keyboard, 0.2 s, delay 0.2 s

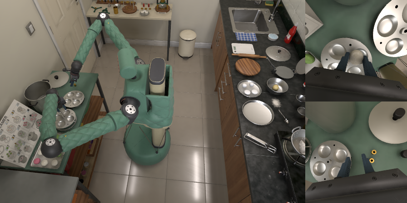R -764 1400 1267, -47 87 -17, -32 1 95, 34. L -775 1411 983, 0 100 0, 77 0 63, 40. Base. Camera 2274, -2 80 60, 100 2 0

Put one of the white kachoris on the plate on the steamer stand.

R> a2 f17 w15 e2 L> d1 f4 x1
